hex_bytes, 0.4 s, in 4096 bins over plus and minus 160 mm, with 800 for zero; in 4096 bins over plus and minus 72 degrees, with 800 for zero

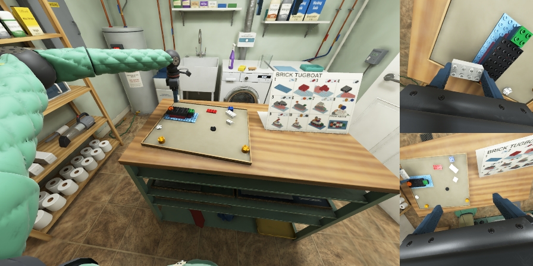R 264 -19 619, 0 100 0, 100 0 -8, 110. L -144 367 759, 0 100 1, 7 1 -100, 62. Camera 469, 0 65 76, 100 0 0

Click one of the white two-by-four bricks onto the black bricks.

8077FB8038008008000007F2AF68277F9803983857
